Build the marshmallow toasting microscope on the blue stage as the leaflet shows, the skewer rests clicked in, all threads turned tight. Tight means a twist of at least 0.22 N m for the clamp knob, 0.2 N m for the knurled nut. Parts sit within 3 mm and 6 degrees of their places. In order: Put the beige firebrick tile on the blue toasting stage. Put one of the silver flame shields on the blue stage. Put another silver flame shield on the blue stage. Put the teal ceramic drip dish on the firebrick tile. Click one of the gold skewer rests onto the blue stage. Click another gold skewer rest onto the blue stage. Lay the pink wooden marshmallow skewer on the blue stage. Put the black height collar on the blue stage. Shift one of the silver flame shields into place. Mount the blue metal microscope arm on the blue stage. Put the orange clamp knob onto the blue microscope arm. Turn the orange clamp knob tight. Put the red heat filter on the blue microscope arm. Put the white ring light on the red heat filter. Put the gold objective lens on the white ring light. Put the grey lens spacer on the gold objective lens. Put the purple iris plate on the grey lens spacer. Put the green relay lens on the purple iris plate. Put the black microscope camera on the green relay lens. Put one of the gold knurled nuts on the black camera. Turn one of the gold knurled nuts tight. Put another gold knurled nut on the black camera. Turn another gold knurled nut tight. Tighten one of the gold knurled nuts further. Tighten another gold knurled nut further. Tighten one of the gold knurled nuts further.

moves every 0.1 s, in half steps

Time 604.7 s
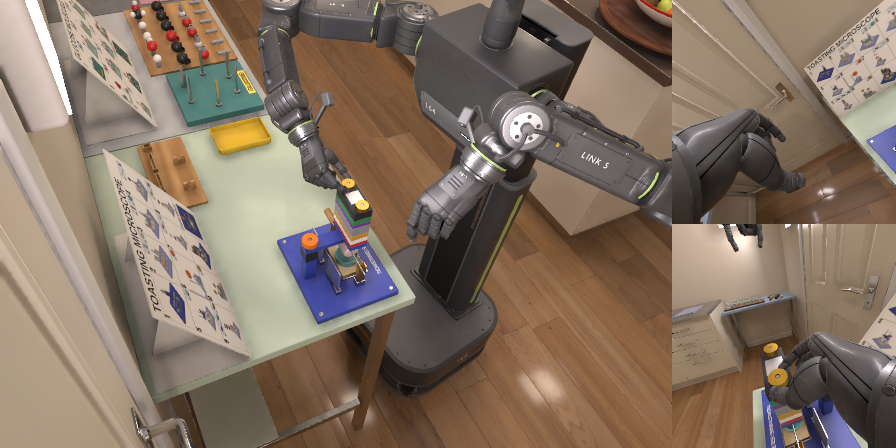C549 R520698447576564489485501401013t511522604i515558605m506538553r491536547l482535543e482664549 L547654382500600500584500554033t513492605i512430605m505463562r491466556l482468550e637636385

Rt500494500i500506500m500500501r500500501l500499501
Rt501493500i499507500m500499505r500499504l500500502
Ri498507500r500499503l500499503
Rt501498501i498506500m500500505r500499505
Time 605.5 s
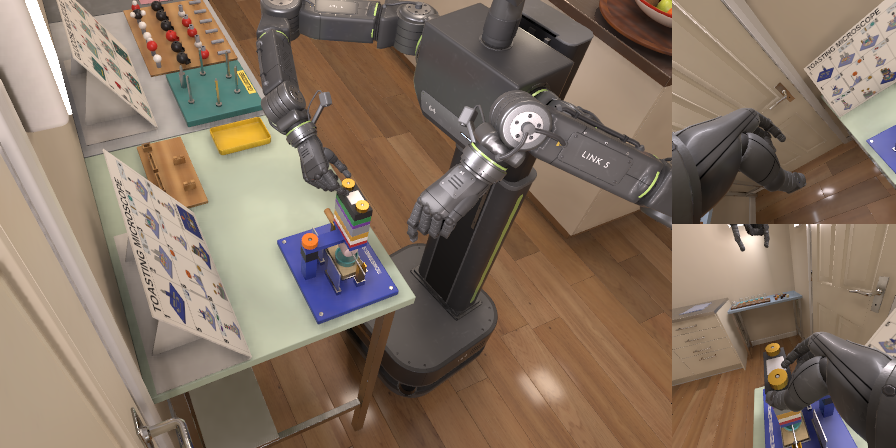C549 R519698447576565495493500400023t512516605i512565605m506537562r491534555l482533549e482665548 L547654382500600500584500554033t513492605i512430605m505463562r491466556l482467550e637636385

R502500494501456498500r500500501
R503500495501454498500e499518438
R505500496500454500500
R507502497500454500500i499501500
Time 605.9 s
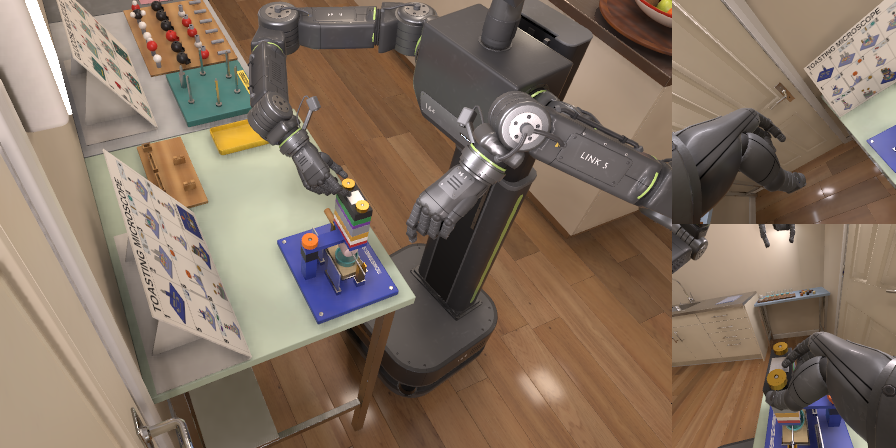C549 R519698446575565513517500401023t512516605i512567605m506536562r491534556l482533550e481669539 L547654382500600500584500554033t513492605i512430605m505463562r491466556l482467550e637636385

R507502497500454500500
R504502498500452500500i499500500
R506502499500454500500i499499500
R506500499500466500500
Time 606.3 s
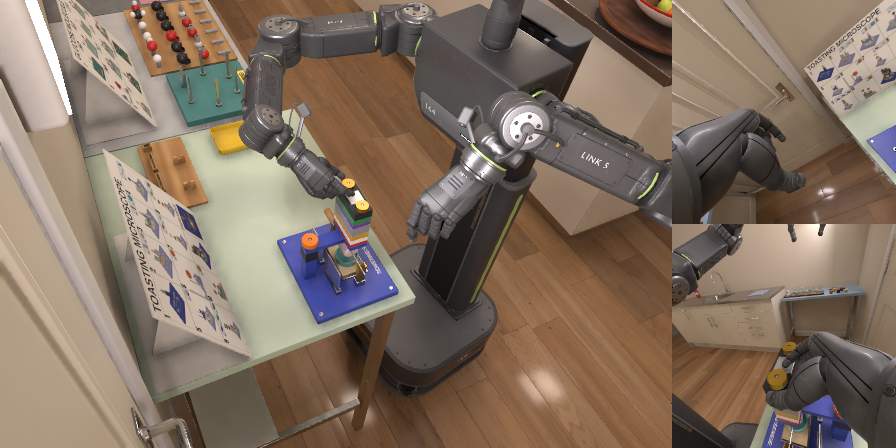C549 R519698446570565531540500409023t512516605i512567605m506536562r491534556l482533550e482671529 L547654382500600500584500554033t513492605i512430605m505463562r491466556l482468550e637636385

Ri500498500
hold
hold
hold
Ri500499501
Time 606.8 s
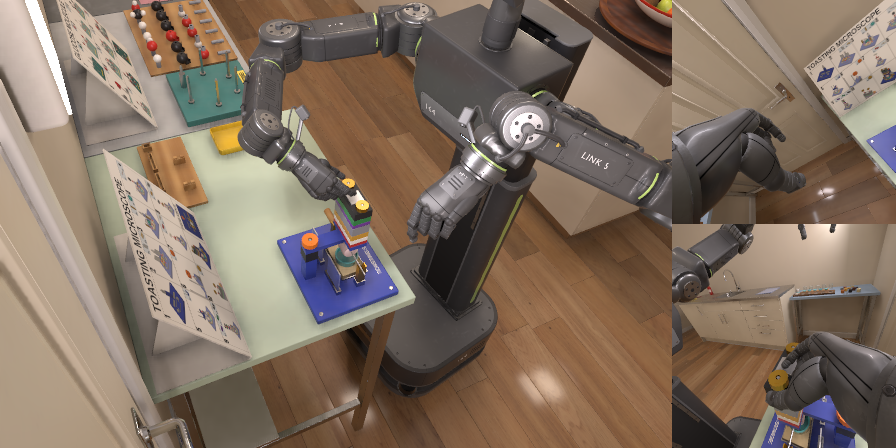C549 R520698446568565535546500411022t512516605i512565605m506536562r491534556l482533550e483671525 L547654382500600500584500554033t513492605i512430605m505463562r491466556l482467550e637636385

R501502503t500503499i500497500
R501502503503500499500t500506500i500494500
R502504504i500493500
Rt500504500i500494500
Rt500505500i500493500
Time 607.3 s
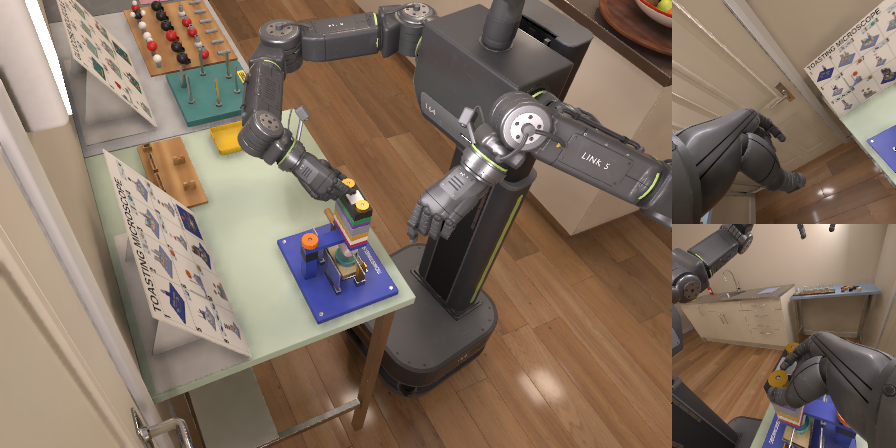C549 R520698446568564535546500411015t512521605i513561606m506536562r491534556l482533550e483671525 L547654381500600500584500554033t513492605i512430605m505463562r491466556l482468550e637636385

R500504504t500500499i500493500
Ri500492500
Rt500499500i500491499
R501504503502502501500t500499500i500490499
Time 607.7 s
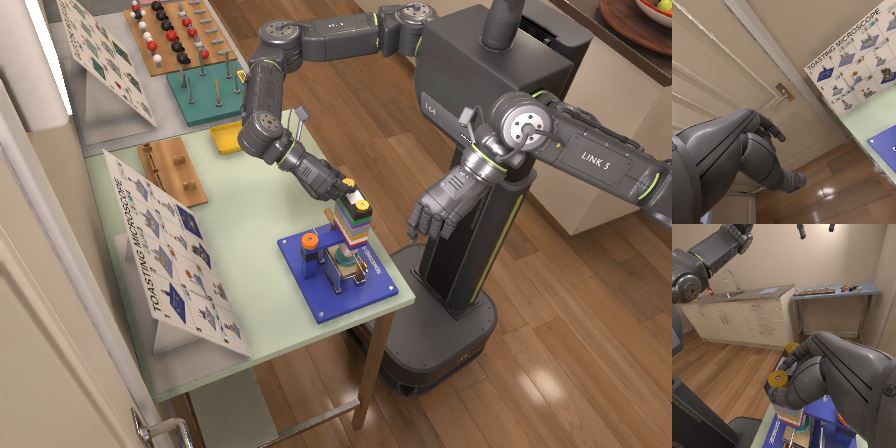C549 R520698446568564535546500411013t512521604i513557607m506536562r491534556l482533550e483671525 L547654381500600500584500554033t513492605i512430605m505463562r491466556l482467550e637636385

R500504507502514501500t501506499i501488497e496494521
R499504509501528503500t502521494i503476491m500500498r500500498l501500498
R497504512499540502500t504534486i506466482m500500497
R497502512500544500500t505537483i507464478r500500497
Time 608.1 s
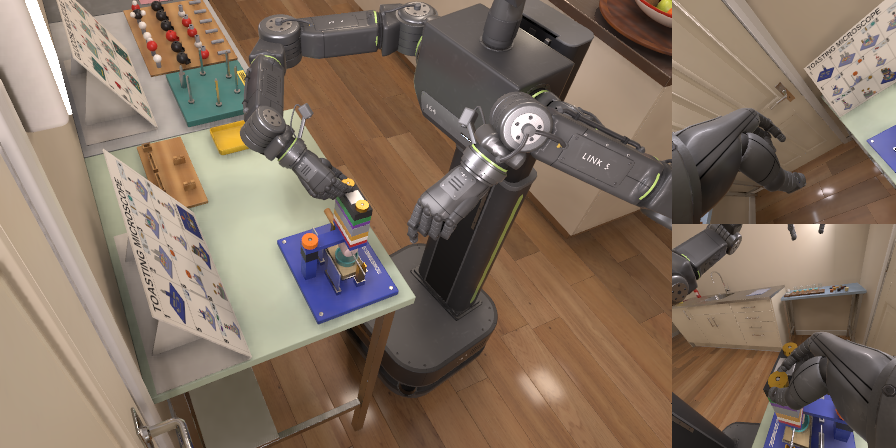C549 R520698446572564527535501406010t511522604i514553606m506536561r491534554l482533549e482670530 L547654381500600500584500554033t513492605i512430605m505463562r491466556l482467550e637636385

R498502511500534500500t506535483m500500497l501500498
R498502506r500500498
Rt508533484i507462477m500500497r500500498l500500498
Rt508532485i507462477r500500498l500500498
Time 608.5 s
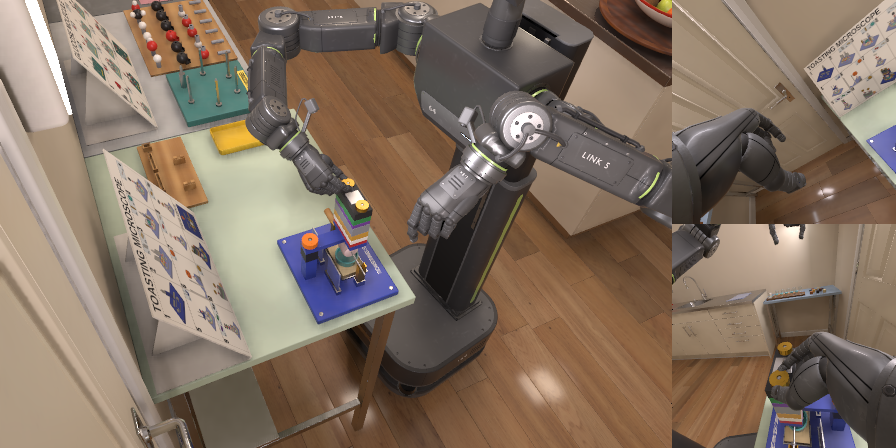C549 R520698446575564517522501402009t510524603i514555606m506536557r492534552l483533547e482670536 L547654382500600500584500554033t513492605i512430605m505463562r491466556l482467550e637636385

hold
Rm500500497r500500498l500500498
R498502503500502500500
R500504504500512500500
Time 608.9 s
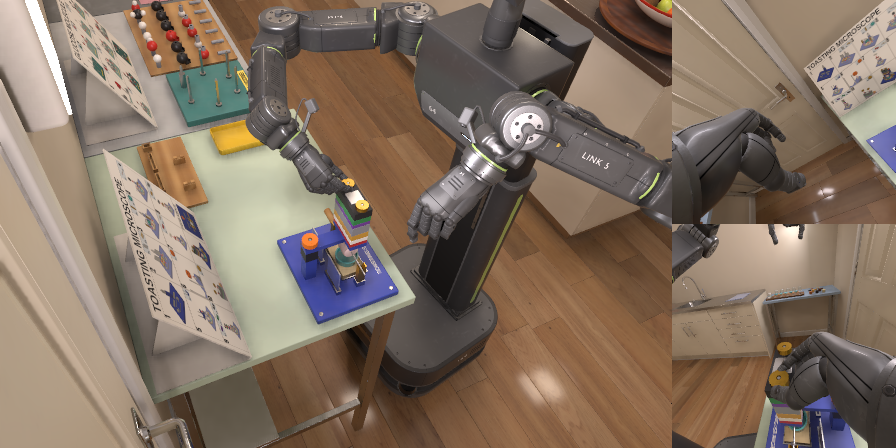C549 R520698446575564517521501402009t510524603i514554606m506536554r492533550l482533544e482670536 L547654382500600500584500554033t513492605i512430605m505463562r491466556l482467550e637636385

R498504506500522500500t508532484m500501499r500501498l500501499
R498502506500530500500e498486544
R497502508500532500500
R498502506500526500500
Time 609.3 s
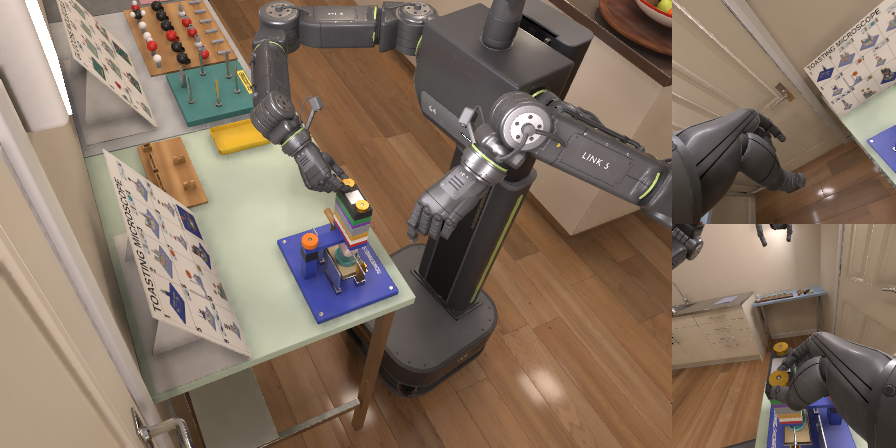C549 R520698446576564508509501400009t510524603i514554606m506537553r492534548l482534544e481668541 L547654382500600500584500554033t513492605i512430605m505463562r491466556l482468550e637636385

hold
Rt509532485r500501499l500501499
hold
hold
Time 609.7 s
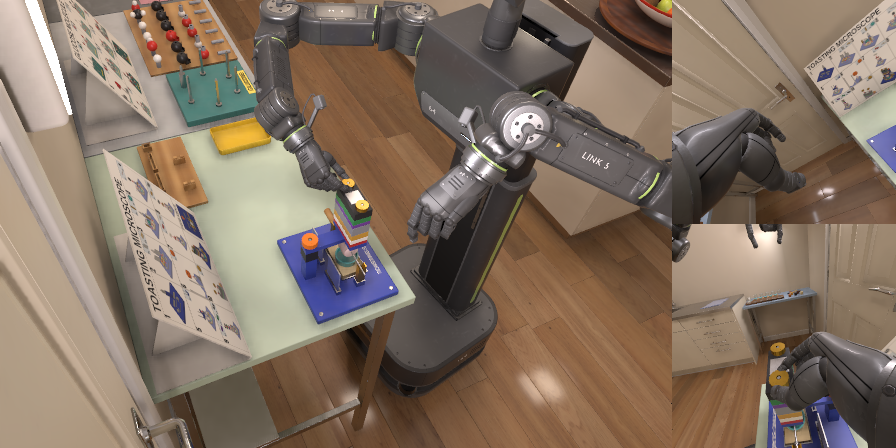C549 R520698446577564503503501400009t510524603i514554606m506537553r492535547l482535543e481667543 L547654382500600500584500554033t513492605i512430605m505463562r491466556l482468550e637636385

hold
R500502504499512502500
R498502506499520502500
R500502507499528502500t510533485i507463478r500501500
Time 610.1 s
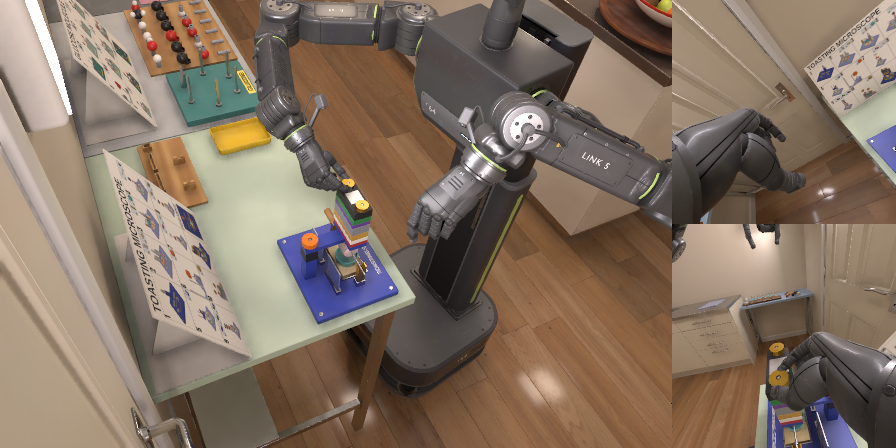C549 R520698446576564500499501400009t511524603i514554606m506537553r492535547l481535543e481667544 L547654382500600500584500554033t513492605i512430605m505463562r491466556l482468550e637636385

R500502507500530500500
R498502506500524500500
hold
R500502504
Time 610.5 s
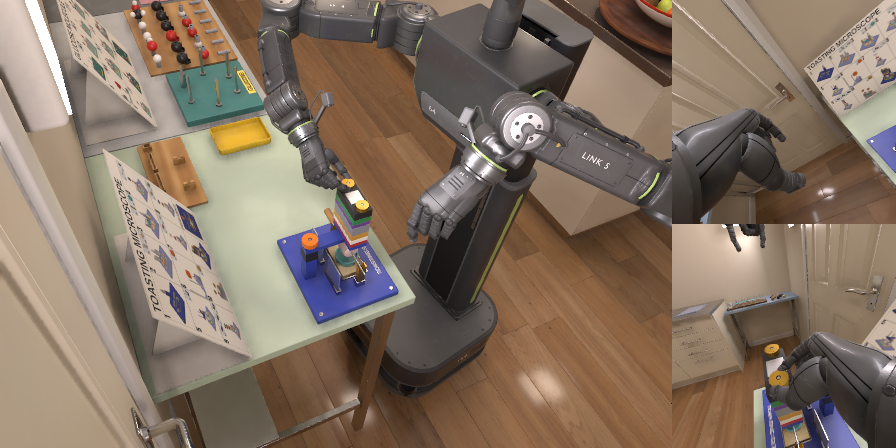C549 R520698447576565490486500401010t511524603i514554606m506537553r492536547l481535543e482665548 L547654382500600500584500554033t513492605i512430605m505463562r491466556l482468550e637636385

hold
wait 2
Rt505518494i502479492
Rt499500500i500499500
Rt500499500i500501500
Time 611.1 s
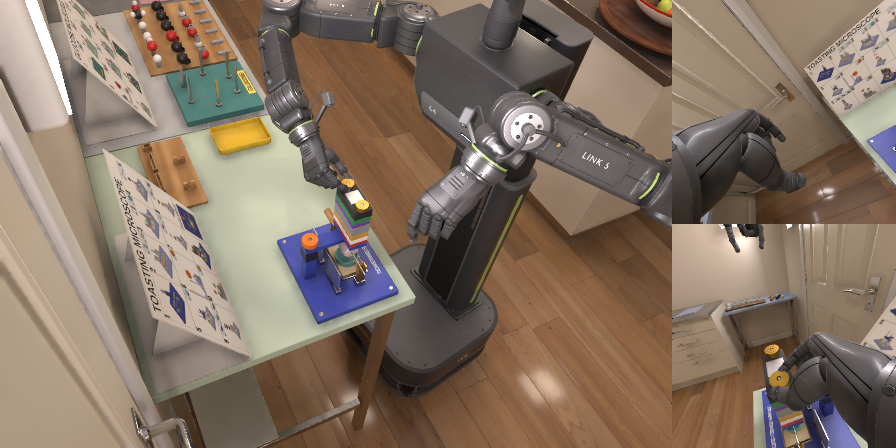C549 R520698447576565489485500401011t510522603i513555606m506537553r492536547l481535543e482664549 L547654382500600500584500554033t513492605i512430605m505463562r491466556l482468550e637636385

Rt501499500i501502500
Rt501498500i500502500
Rt501498500i500502500
Rt501493500i499509499m500499503r500500502l500499503
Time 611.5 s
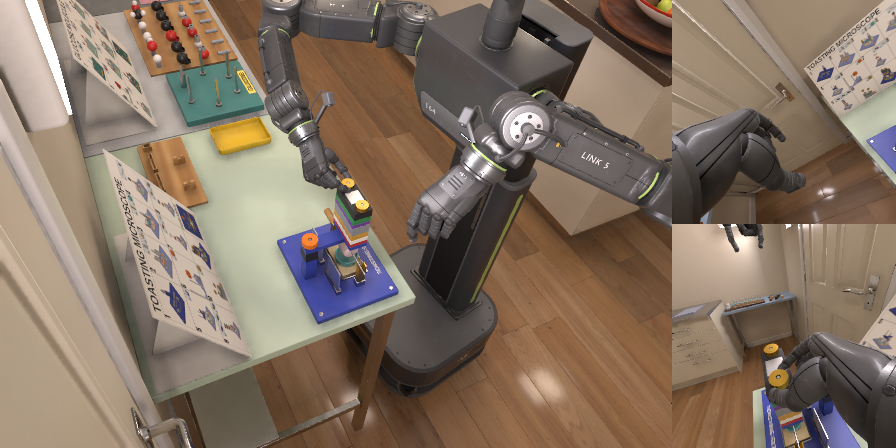C549 R520698447576564489485500401015t511520604i515557606m506537553r492536547l481535543e482664549 L547654382500600500584500554033t513492605i512430605m505463562r491466556l482467550e637636385

Rt501495501i498509499m500500505r500499503
Rt501497501i498509499m500500505r500498506l501499505
Ri497506499m500500505
R500500500500492500500m499500504r500500503l500500502
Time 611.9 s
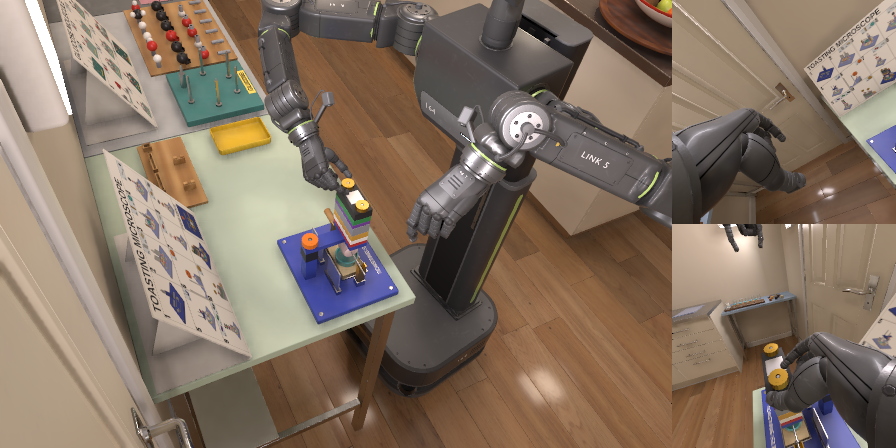C549 R520698447576565489485500401022t512516604i513564604m506537560r492534553l482533548e482664549 L547654382500600500584500554033t513492605i512430605m505463562r491466556l482468550e637636385

R501500498500480500500i497504500r500500502l500500501
R499500497500468500500m500500502l500500501
R500500496501458498500i498502501r500500502
R503502495501454498500r500500501l500500501e498520442
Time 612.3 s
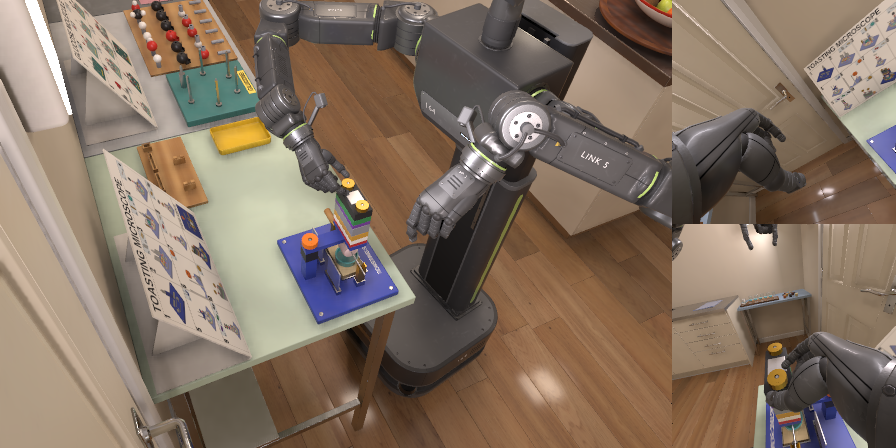C549 R519698447576564501502500400022t512516605i512564605m505537562r492534555l482533549e481667545 L547654382500600500584500554033t513492605i512430605m505463562r491466556l482468550e637636385

R505502496501454498500
R507502497500454500500l500499501
R507502497500454500500i499501500
R507502497500452500500
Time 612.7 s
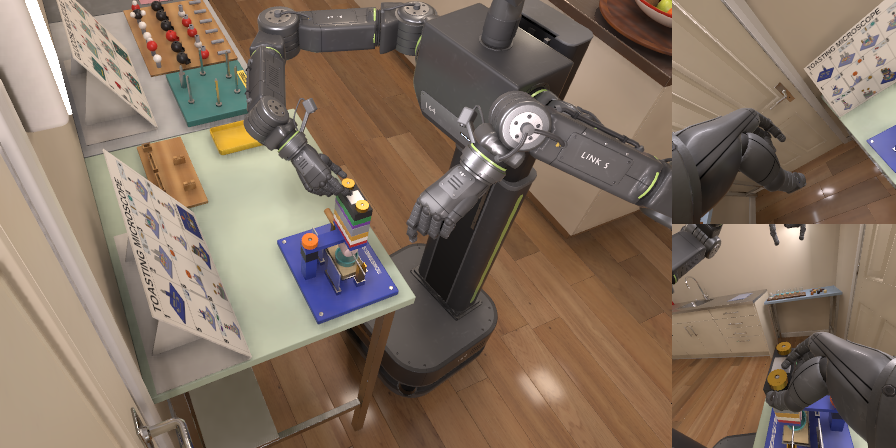C549 R519698446574564520526500403022t512516605i512565605m505537562r492534555l482533550e482670535 L547654382500600500584500554033t513492605i512430605m505463562r491466556l482468550e637636385

R505502496500452500500i500500501
R504502498502460501500i500499501
R506502499502474501500
hold
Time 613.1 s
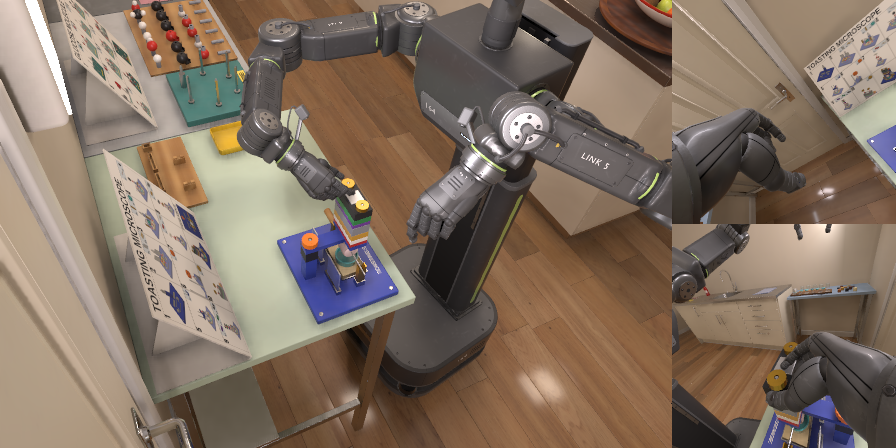C549 R519698446569564534544500410022t512516605i513563606m505537562r492534555l482533550e483671526 L547654381500600500584500554033t513492605i512430605m505463562r491466556l482468550e637636385

Ri499499500
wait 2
Ri500500499
Rt500505500i500492499
R501504506500500500500i500493500
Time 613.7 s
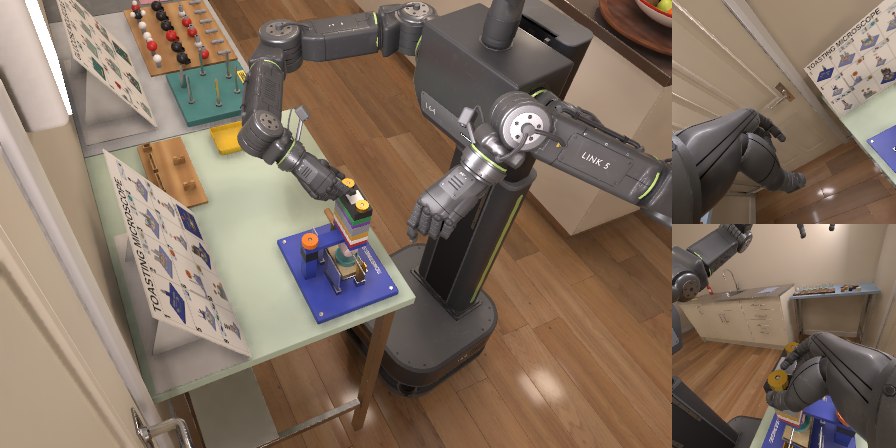C549 R520698446568564535546501411020t512517605i513562605m505537562r492534555l482533550e483671525 L547654381500600500584500554033t513492605i512430605m505463562r491466556l482468550e637636385

R501504506t500505500i500495500
R501504506t501505500i500494500
Rt500504500i500493500
Rt500499500
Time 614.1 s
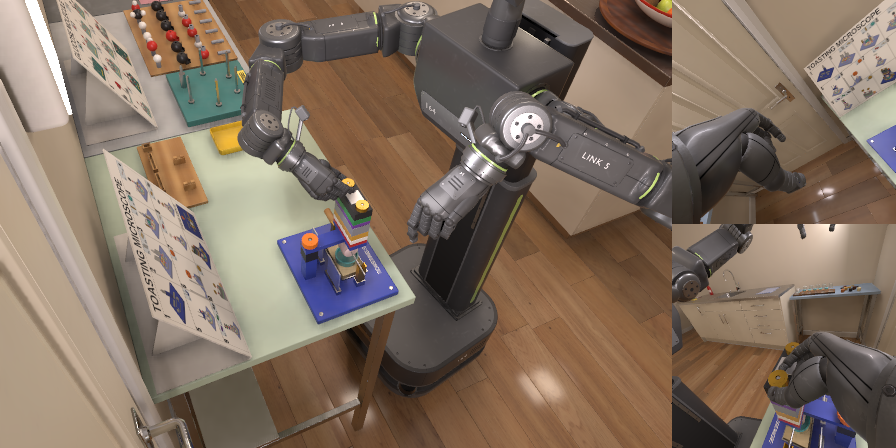C549 R520698446568564535545500411013t512521605i513557606m505537562r492534555l482533550e483671525 L547654382500600500584500554033t513492605i512430605m505463562r491466556l482468550e637636385

Rt500501500i499496499
Rt502516495i502483494m500500499r500500499l501500499
R501504506500506500500t503530488i504471487m500500497r500500497l501500498
R500504507500516500500t505538481i506464480e495494523
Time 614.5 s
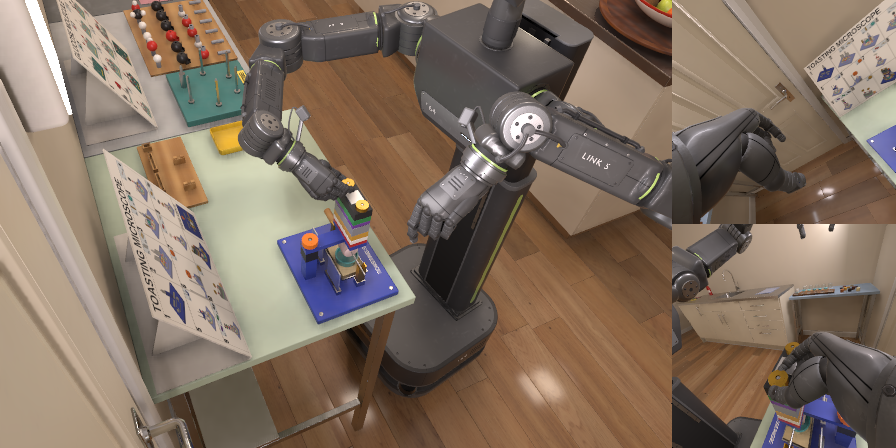C549 R520698446569564534544500410010t512523604i514555606m506537560r492534553l482533549e483671525 L547654381500600500584500554033t513492605i512430605m505463562r491466556l482468550e637636385

R499502509500528500500i506465480m500500497l501500498
R499502509500534500500t505536482m500500497r500500498l501500498
R499502509500538500500t506535483r500500498
R498502506500538500500m500500497r500500498l500500498
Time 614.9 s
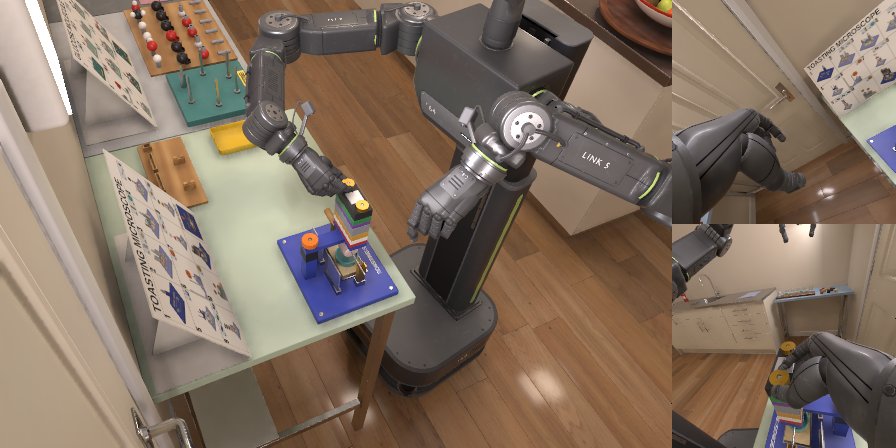C549 R520698446574564522528500404009t510525604i514556606m506537557r492534551l483533546e482670532 L547654382500600500584500554033t513492605i512430605m505463562r491466556l482468550e637636385

R498502506500540500500
R498502506500540500500t508534483m500500498r500500498l500500498
R500502507500534500500m500500498r500500498l500501498
hold
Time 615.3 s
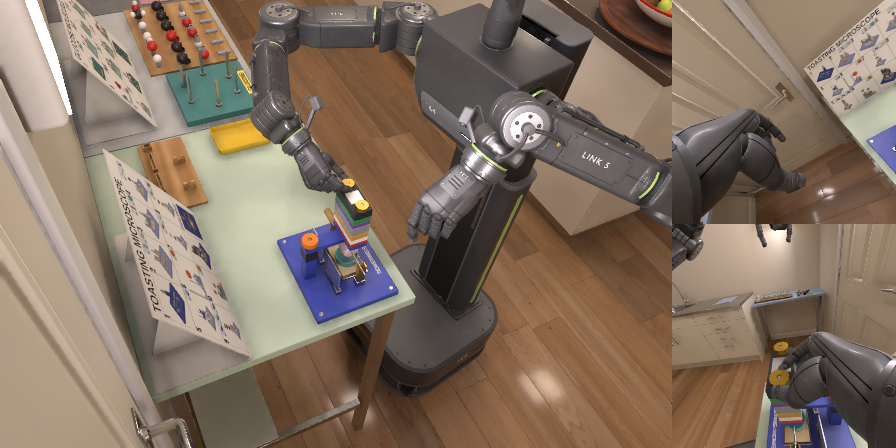C549 R520698447576564507509501400009t510525604i514556606m506537554r492534549l482533544e481669540 L547654382500600500584500554033t513492605i512430605m505463562r491466556l482468550e637636385

hold
Rt509534483m500501499r499501499l500501499
hold
hold
R500504504499514502500
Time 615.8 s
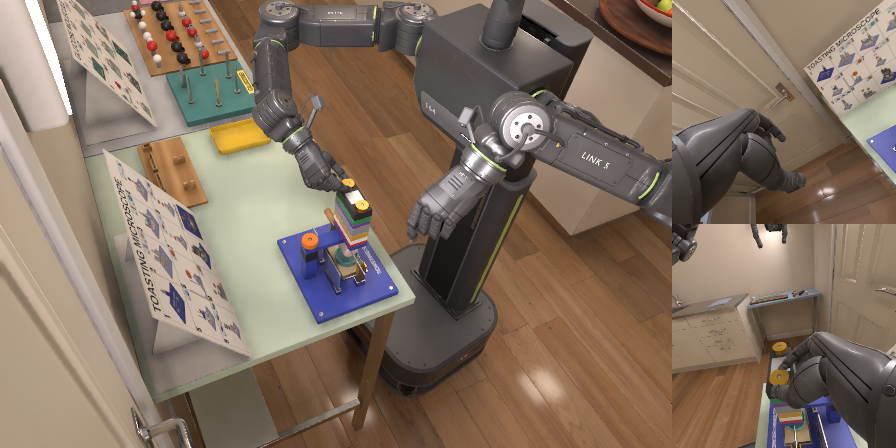C549 R520698447577564506507501400009t510525604i514556606m506538553r491535548l482534543e481669542 L547654382500600500584500554033t513492605i512430605m505463562r491466556l482467550e637636385

R498504506499526502500t509534483r500501499l500501500e501482529
R500504507500536500500
R500504507500536500500
R500504507500528500500
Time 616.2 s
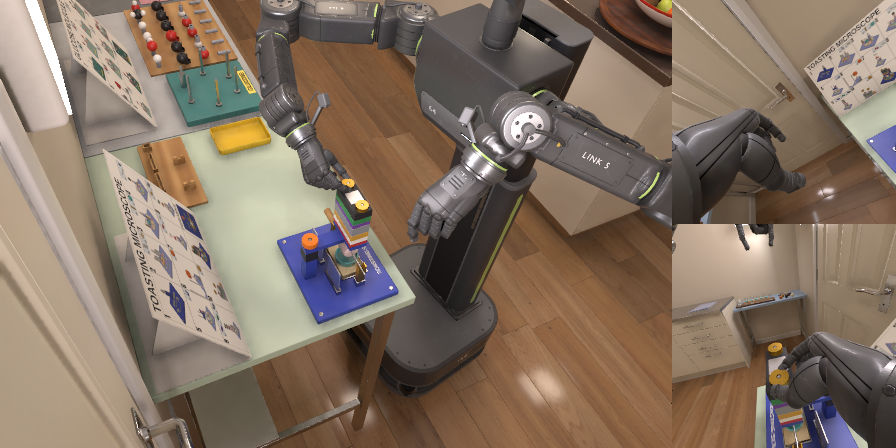C549 R520698447576564494492500400009t511525604i514556606m506538553r491536547l482535543e482666547 L547654382500600500584500554033t513492605i512430605m505463562r491466556l482467550e637636385

hold
hold
hold
hold
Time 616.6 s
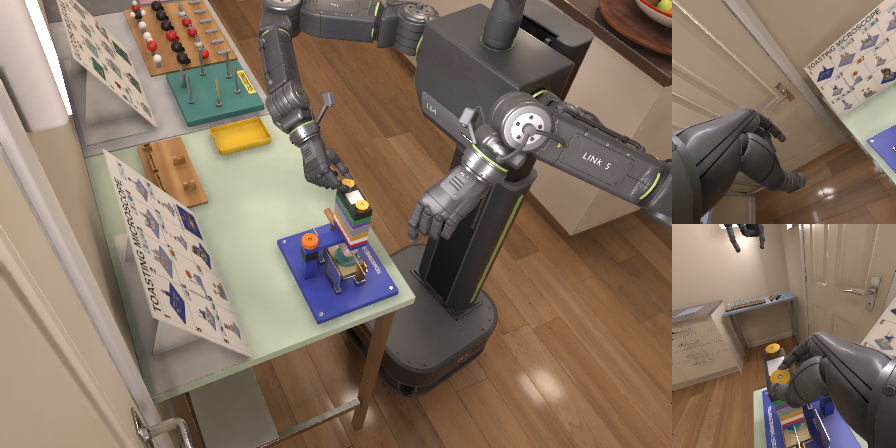C549 R520698447576564489485500401009t513525604i514555606m506538553r491536547l482535543e482664549 L547654381500600500584500554033t513492605i512430605m505463562r491466556l482467550e637636385

hold
Rt503518494i502480493
Rt500499500i500499500
Ri500501500
Rt500499500i499501500
R498502503t500499500i499501500
Rt500498500i499502500
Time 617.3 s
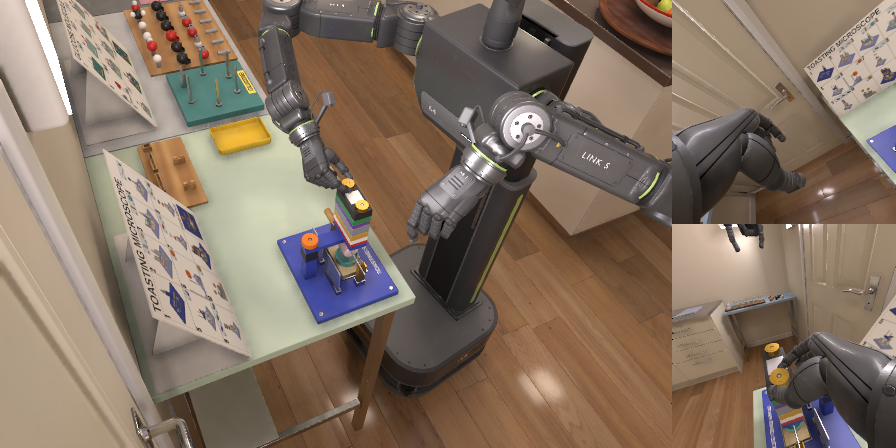C549 R520698447576564489485500401013t514522604i515558606m506538553r491536547l482535543e482664549 L547654382500600500584500554033t513492605i512430605m505463562r491466556l482468550e637636385

Rt499493500i498507499m500499503r500500502l500498502
Ri498508499m500499506r500499503l500499502
Ri497508499m500499506r500498504l500498505
Rm500500505r500499505l500500503
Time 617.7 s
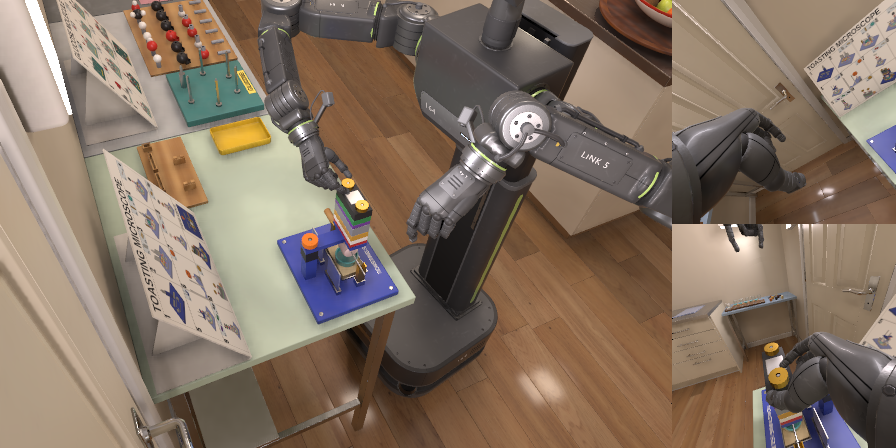C549 R520698447576564489485500401021t513516604i514563605m506537559r492534551l482533547e482664549 L547654382500600500584500554033t513492605i512430605m505463562r491466556l482468550e637636385

R502500501497498501500i497505500m500500504l500500502
R500500500490492501500i496505500r500501503l501500501
R500500500488482500500r500500502l501500501
R499500497491472499500l500500501
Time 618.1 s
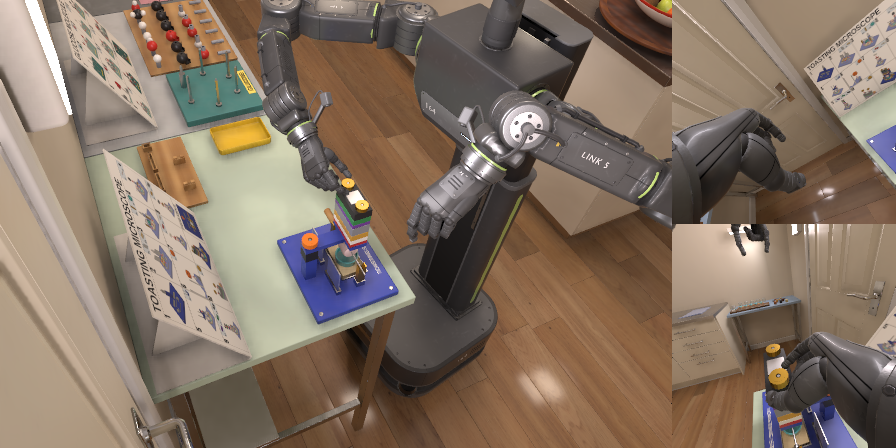C549 R520698447576564490490496401022t512516604i512565605m506537562r492534555l482533548e482666549 L547654382500600500584500554033t513492605i512430605m505463562r491466556l482467550e637636385

R499500497496464500500i498503501l500500501
R502500497498460499500r500500501l500500501
R503500495500458500500i499501501
R505500496500456500500
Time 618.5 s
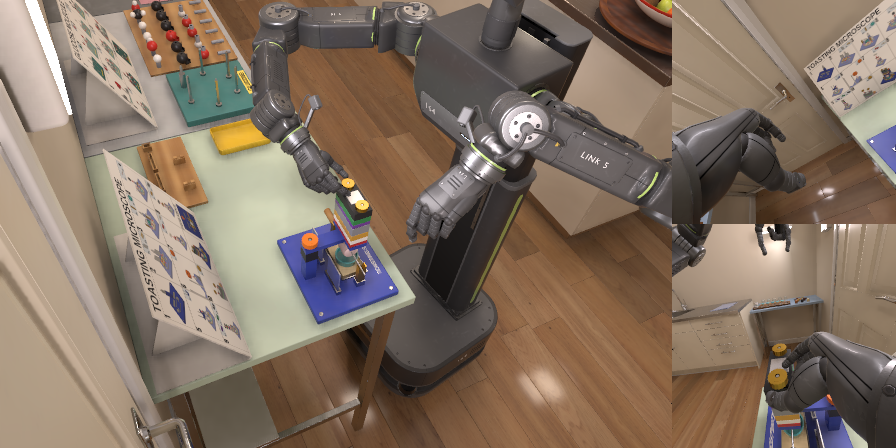C549 R519698447577564505511494401023t512516604i511567606m506537562r492534556l482533549e482671543 L547654382500600500584500554033t513492605i512430605m505463562r491466556l482467550e637636385

R505500496500456500500i500499500e502508437
R505500496500456500500
R504500498500462500500i500498500
Ri500498500
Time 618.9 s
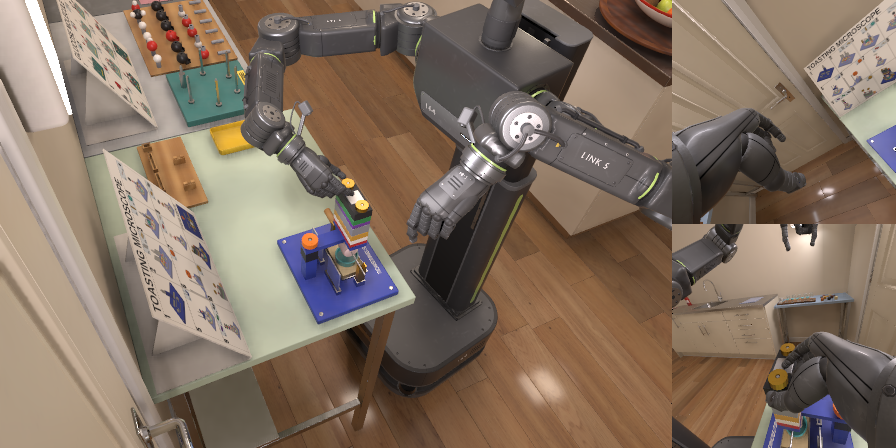C549 R519698446574564522533494406023t512516604i511566606m506537562r492534556l482533549e482672533 L547654381500600500584500554033t513492605i512430605m505463562r491466556l482468550e637636385

R503500502i501498500
Ri501498500
Ri501498500
hold
hold
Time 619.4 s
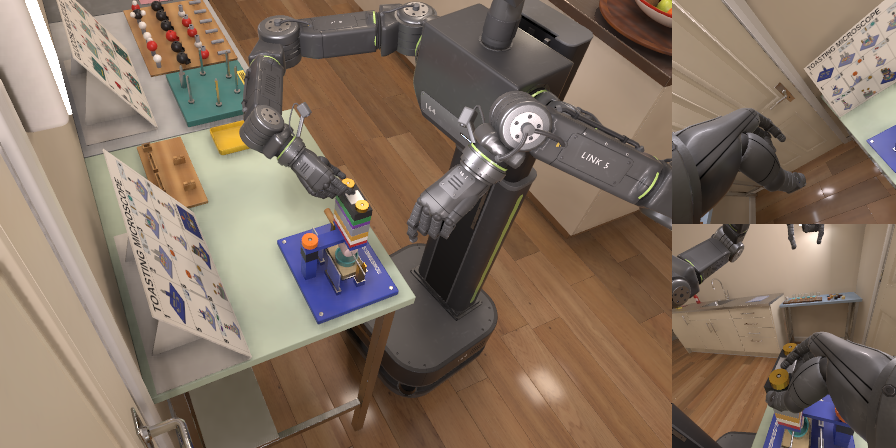C549 R520698446573564524536494407022t512516604i513563606m506537562r492534556l482533549e482672531 L547654382500600500584500554033t513492605i512430605m505463562r491466556l482468550e637636385

R502500501t500504501i500494500l501499501
R503500499
Rt500504500i500494500
Rt500506500i500493500
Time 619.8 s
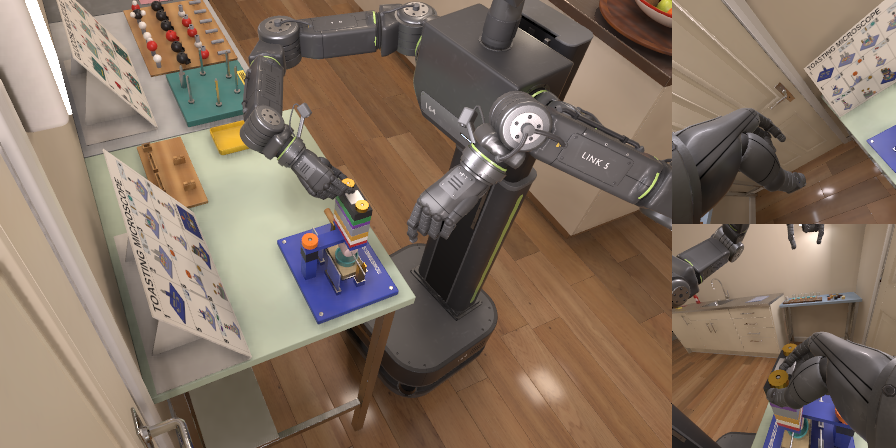C549 R520698446573564524536494407015t513520605i513558606m506537562r492534556l482532550e482672531 L547654382500600500584500554033t513492605i512430605m505463562r491466556l482467550e637636385

Rt500506500i500493500
Rt500503500i500492500
Rt501509498i501489497r500500499
Rt502524491i504475489m500500498r500500498l500500498
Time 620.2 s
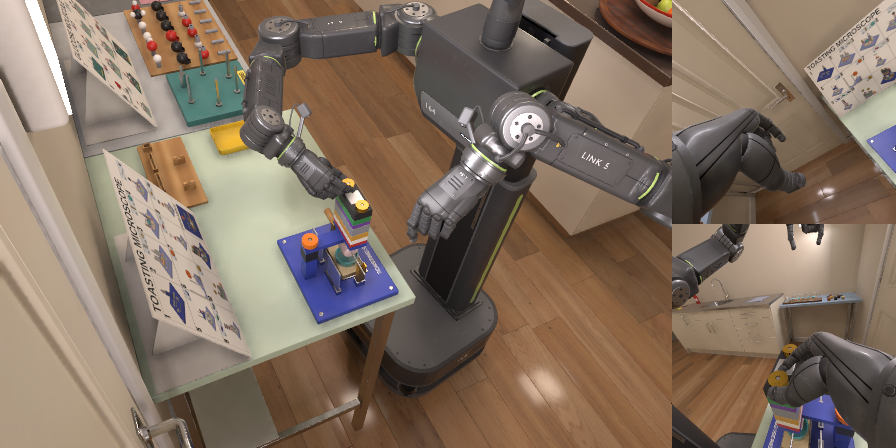C549 R520698446573564524536494407012t513522605i513555606m506537562r492534555l482532550e482672531 L547654381500600500584500554033t513492605i512430605m505463562r491466556l482467550e637636385

R501502506502510501500t504537482i507464479m500500497r500500497
R500502507502522501500t505539479i508463477l501500498
R499500509500530500500t505540479i508462477m500500497r500500498l501500498
R499500509500534500500r500500498
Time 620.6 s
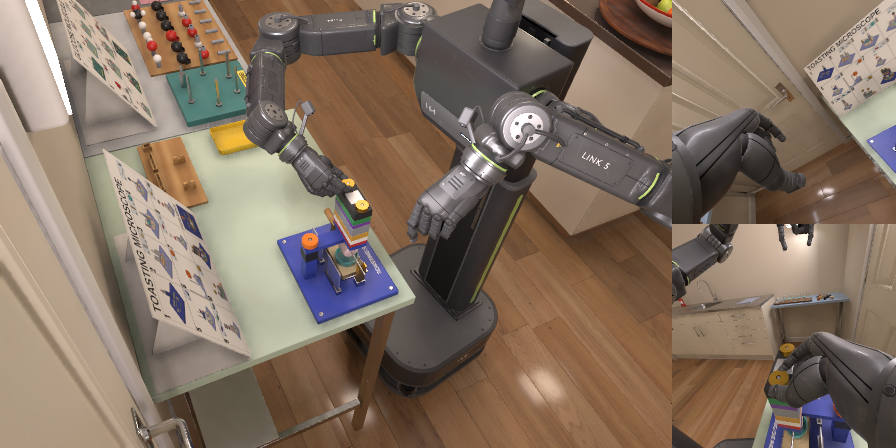C549 R520698446575564517526495404009t512524604i513555606m506537559r492534552l483533547e482672534 L547654382500600500584500554033t513492605i512430605m505463562r491466556l482468550e637636385

R498500506500536500500m500500497r500500498l500500498
R498500506500538500500t506538480r500500498l500500498
R498500506499538502500e500482549
R501500506498536499500t507537480i508461476m500500498r500500498l500501498
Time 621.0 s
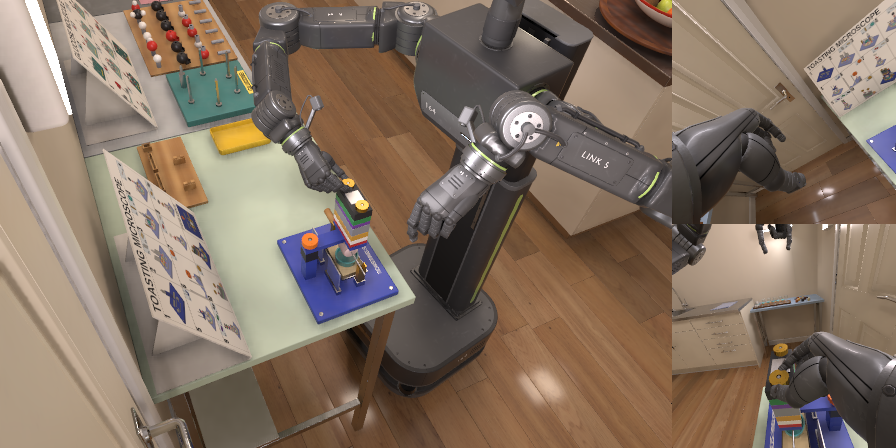C549 R520698447576564502507495400009t511525604i513555606m506537556r492534550l483533545e482671542 L547654382500600500584500554033t513492605i512430605m505463562r491466556l482468550e637636385

R500500504498526499500
R501500503498516499500
Rt508536481m500501498r500501498l500501499
hold
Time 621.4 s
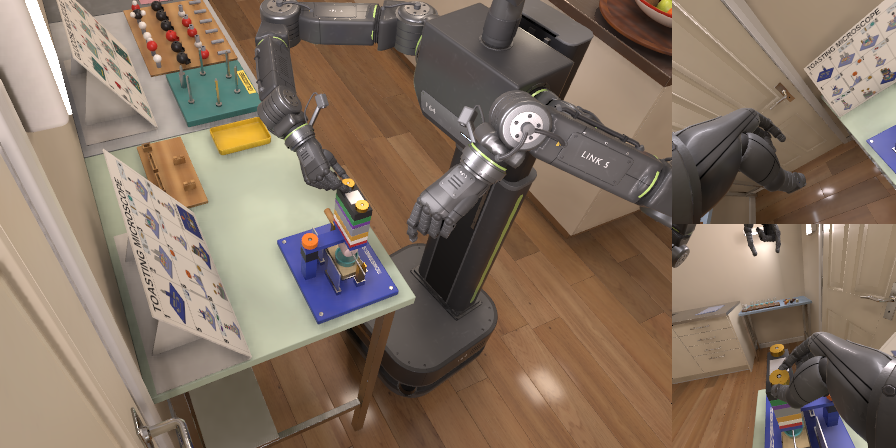C549 R520698447577564495498495400009t510525604i513556606m506537554r492534548l482534544e482669546 L547654382500600500584500554033t513492605i512430605m505463562r491466556l482468550e637636385

hold
hold
R500502500500514500500t509536481r499501499l500501499
R501502503499528502500
R500502504499538502500
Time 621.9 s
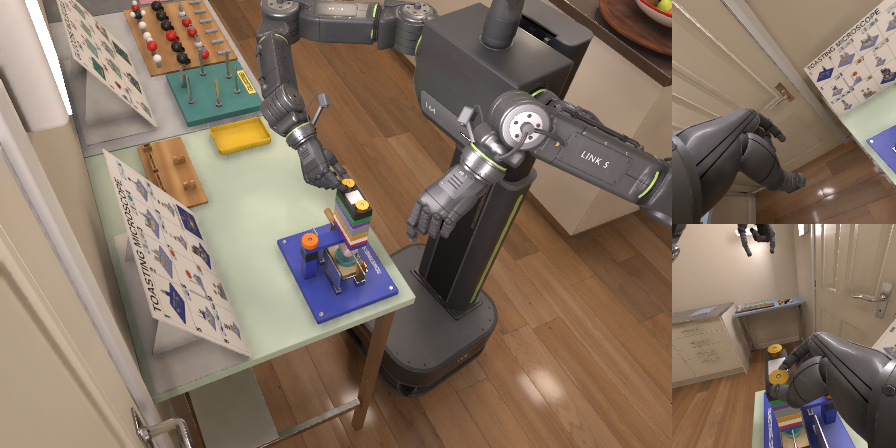C549 R520698447576564489490495401009t511525604i514556606m506538553r491535547l482535542e482668548 L547654382500600500584500554033t513492605i512430605m505463562r491466556l482468550e637636385

R501502506500540500500
R501500503500530500500
hold
hold
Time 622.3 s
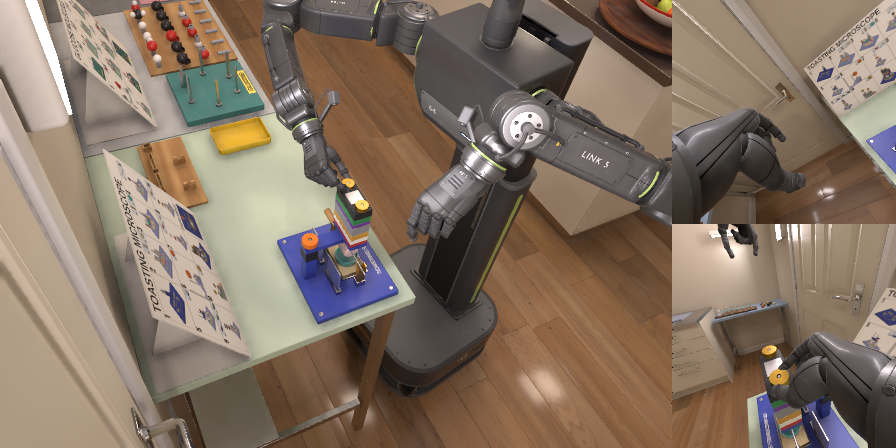C549 R520698447573565479476495403009t510525604i514556606m506538553r491535547l482535542e482663552 L547654382500600500584500554033t513492605i512430605m505463562r491466556l482468550e637636384

R500502500
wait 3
Rt508528488i505468485r500501500
Rt503510497i501488497r500501500
R500500500t500499500i500501500r500499500
Rt500499500i500502500r500499500
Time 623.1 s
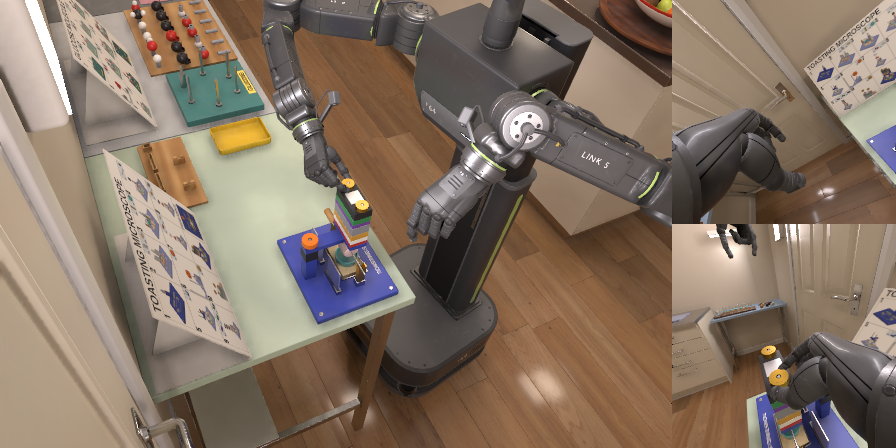C549 R520698447573565478476495403012t510523604i514557606m506538553r491535547l482535542e482663552 L547654382500600500584500554033t513492605i512430605m505463562r491466556l482468550e637636385

Rt500499500i500502500
Rt500499500i500502500
Rt501495500i500506500m500500501r500500501l500499501
Rt502491500i499509499m500499505r500499503l501498502
Rt502493500i498509499m500500505r500499506l500499503
